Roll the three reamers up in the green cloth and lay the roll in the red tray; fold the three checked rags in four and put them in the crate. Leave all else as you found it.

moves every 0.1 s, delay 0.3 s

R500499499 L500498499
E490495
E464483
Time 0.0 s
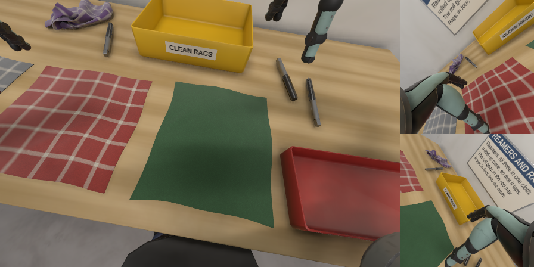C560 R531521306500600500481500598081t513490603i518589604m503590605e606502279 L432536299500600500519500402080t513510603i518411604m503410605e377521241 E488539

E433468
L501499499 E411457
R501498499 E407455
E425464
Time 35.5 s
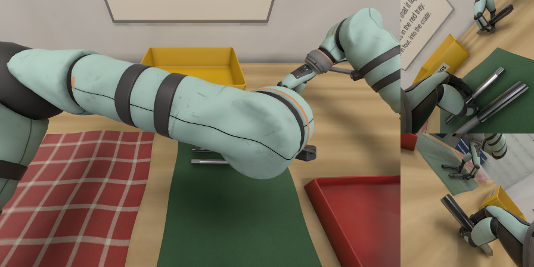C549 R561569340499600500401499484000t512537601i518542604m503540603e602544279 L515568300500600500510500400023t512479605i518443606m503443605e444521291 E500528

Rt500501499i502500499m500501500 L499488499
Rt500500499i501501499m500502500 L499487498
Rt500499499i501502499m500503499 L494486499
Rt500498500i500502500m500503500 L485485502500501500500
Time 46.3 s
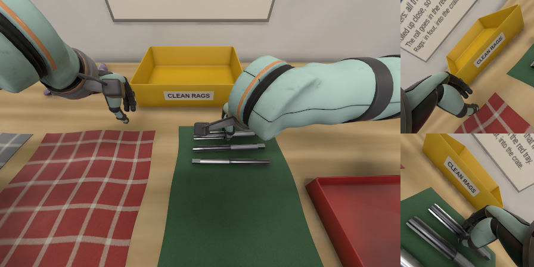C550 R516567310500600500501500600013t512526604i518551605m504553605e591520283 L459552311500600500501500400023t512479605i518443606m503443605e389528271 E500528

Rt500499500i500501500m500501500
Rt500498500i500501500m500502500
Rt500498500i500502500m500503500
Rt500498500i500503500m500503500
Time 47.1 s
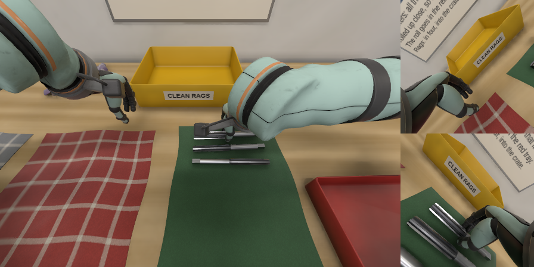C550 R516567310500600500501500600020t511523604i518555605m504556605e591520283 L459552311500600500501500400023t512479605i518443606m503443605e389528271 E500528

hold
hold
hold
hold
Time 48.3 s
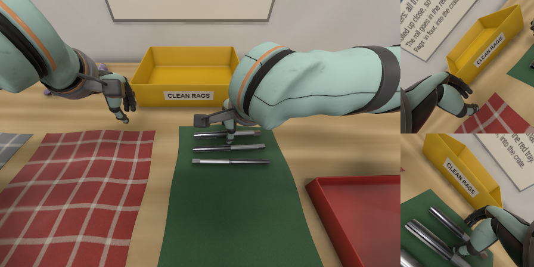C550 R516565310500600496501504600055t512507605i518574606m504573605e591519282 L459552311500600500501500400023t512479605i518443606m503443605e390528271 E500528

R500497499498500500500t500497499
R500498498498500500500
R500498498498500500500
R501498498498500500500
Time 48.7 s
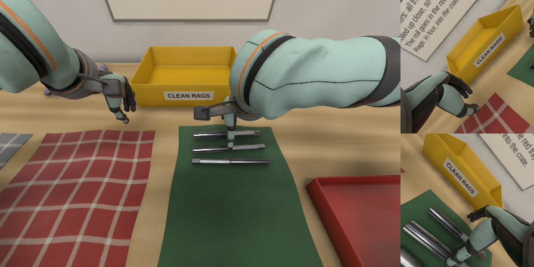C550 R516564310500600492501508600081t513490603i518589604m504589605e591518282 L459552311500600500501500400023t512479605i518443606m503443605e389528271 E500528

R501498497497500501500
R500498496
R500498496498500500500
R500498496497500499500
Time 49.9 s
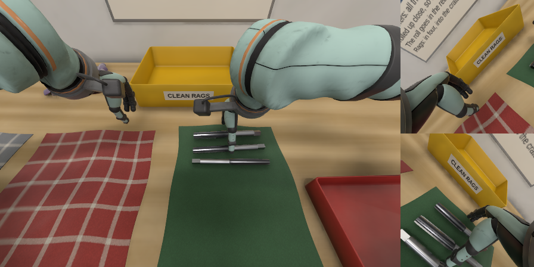C550 R516563306500598482501518598081t513489603i518589604m504590605e591517282 L459552311500600500501500400023t512479605i518443606m503443605e389528271 E500528

R500501495499500500500
hold
hold
hold
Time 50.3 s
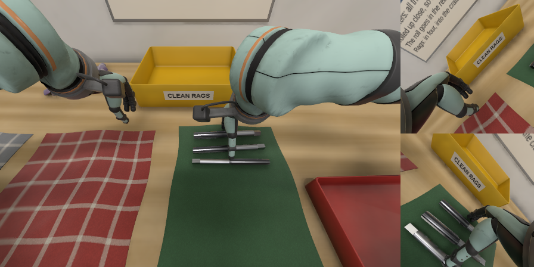C550 R516565303500598480501520598081t513489603i518589604m504590605e591517282 L459552311500600500501500400023t512479605i518443606m503443605e389528271 E500528

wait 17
R501498494502500500500
R501499490503499500500
R501499490505499500500
R500499492506499500500m500499500
R500500494506499500500
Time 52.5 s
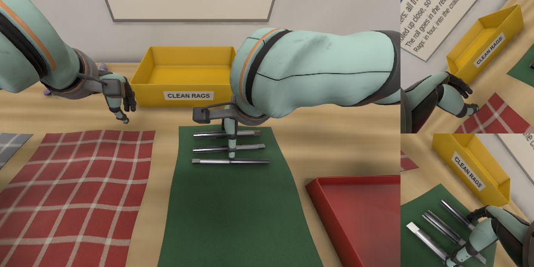C550 R516565302500598480501520598081t513489603i518589604m504590605e591516282 L459552311500600500501500400023t512479605i518443606m503443605e389528271 E500528

R500501496506500500500
R501502497507500500500m500499500
R501502497507500500500
R500502497505500500500m499499500
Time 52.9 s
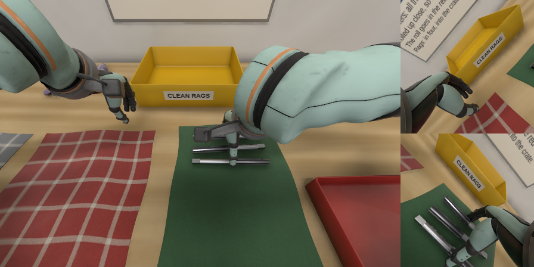C550 R516565299500599489499511599081t513489603i518590604m504590605e591515281 L459552311500600500501500400023t512479605i518443606m503443605e389528271 E500528

R500501498503500500500
R500500499
Rm500499500
hold
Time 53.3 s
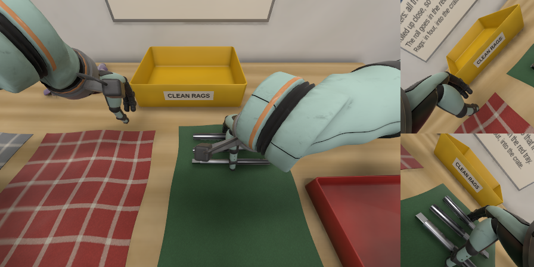C550 R516567299500600498500502600081t513489603i518590604m504590605e591515281 L459552311500600500501500400023t512479605i518443606m503443605e389528271 E500528

hold
hold
hold
R500499497t500510501i500491501
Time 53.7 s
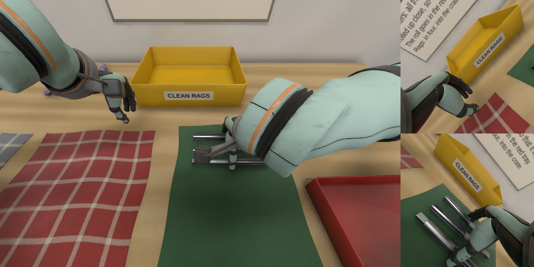C550 R516567299500600500500500600081t513489603i518590604m503590605e591515281 L459552311500600500501500400023t512479605i518443606m503443605e389528271 E500528

Rt500516501i500485501
R500499496t500516501i500497501
Rt500507501i500501501m500499501
R501498497t500507501i500494501m500494501
R501498497i500490500m500493500
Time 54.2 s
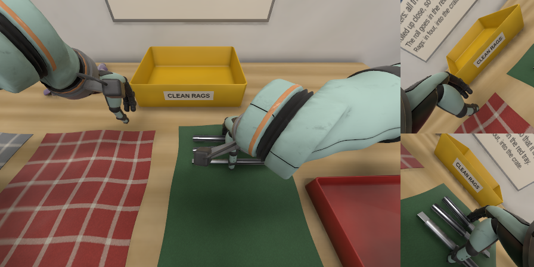C550 R516567299500600499500501600076t513497604i518582605m503589605e590515281 L459552311500600500501500400023t512479605i518443606m503443605e389528271 E500528

R500499497t500506500i500491500
R500499496t500505500i500494500m500497500
R500498496t500506499i500494500m500497500
R500498496t500506499i500493500m500496500
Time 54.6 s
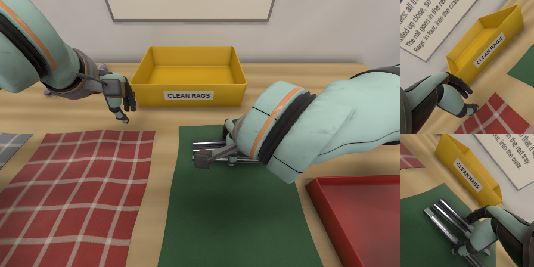C550 R516567298500600499500501600061t513507605i518577606m503584606e590515281 L459552311500600500501500400023t512479605i518443606m503443605e389528271 E500528

Rt500507499i500492499m500495500
R500499497t500504500i500494500m500496500
R500499496i499494500m500496500
R501499496t501505500i499494500
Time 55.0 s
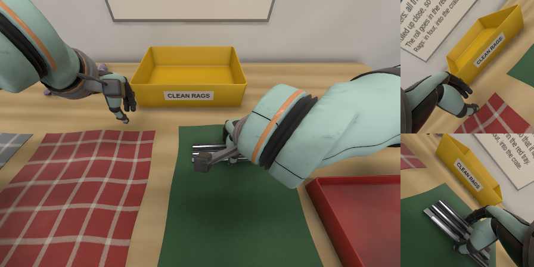C550 R516567296500600499500501600051t513513605i518572606m503580605e590514281 L459552311500600500501500400023t512479605i518443606m503443605e389528271 E500528

R501499497t501505499
R500499497t501506499m500498500e499505502
Ri500494499e499505502
Rt500496500i500498500m500495500 Le501507503
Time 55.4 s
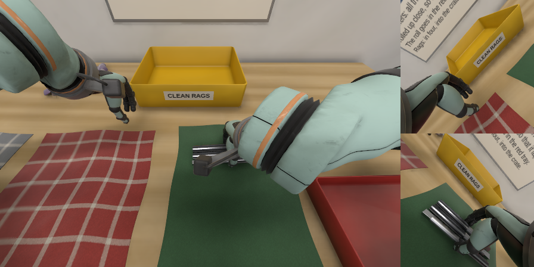C550 R516567296500600500500500600048t512513605i518571606m503575605e590514281 L459552311500600500501500400023t512479605i518443606m503443605e390528271 E500528

Rt500495500
hold
Rt501498500i500498500m500498500
Rm500498500
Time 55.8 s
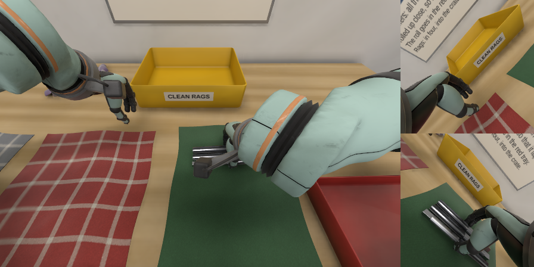C549 R516567295500600500500500600046t512513604i518570605m503573605e590515282 L459552312500600500501500400023t512479605i518443606m503443605e390529271 E500528

Rt501496500i500503500m500502500
R500495499t501496500i500505500m500503500
R500492499i500504500m500504500
R501490499t500499500m500502500
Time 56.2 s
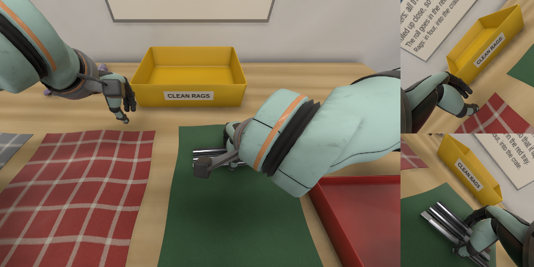C550 R516567295500600499500501600049t513507604i518569606m503570605e590514281 L459552311500600500501500400023t512479605i518443606m503443605e390529271 E500528

R501490498t500501500
R500490498
R500491499
hold
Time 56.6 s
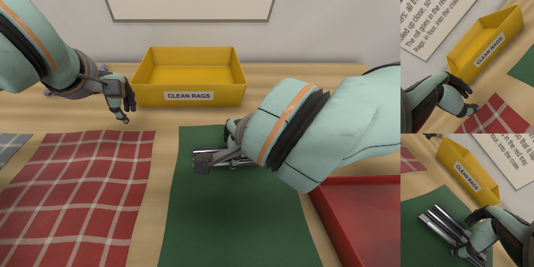C550 R516565295500600499500501600056t513504604i518573606m503573605e590513281 L459552311500600500501500400023t512479605i518443606m503443605e390529271 E500528

R500497500
hold
hold
R506497501501500500500t499504500i500498500m500497500 L507499499t500502500i500498500m500498500
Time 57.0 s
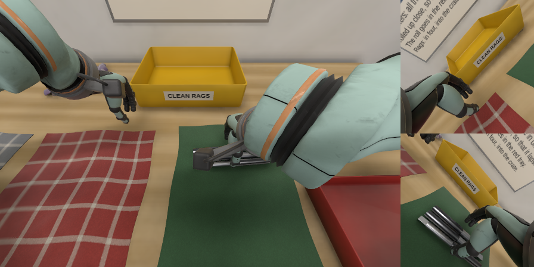C550 R516562295500600499500501600056t513505604i518573606m503573605e590511280 L459552311500600500501500400023t512479605i518443606m503443605e390529271 E500528

R513495505t499509500i500493500m500492500 L515500499t500503500i500497500m500496500
R518495508t500512500i500489500m500488500 L521501499i500497500
R520495509t500501500i500499500m500499500 L525502500501500500500
R521496510501500500500t501508499i500496499m500498499 L525504500
